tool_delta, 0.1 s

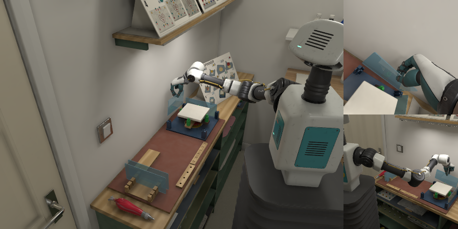R 22 778 1436, -5 99 11, -90 -9 42, 0, tips 15 41 124, 24 55 125, 6 54 125, -11 43 56, -22 42 51. Base. Camera 970, -1 54 84, 100 1 0

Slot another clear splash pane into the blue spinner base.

R501499505501495499500t501510496i499495499m500495498r500500500l500500500 B500500500
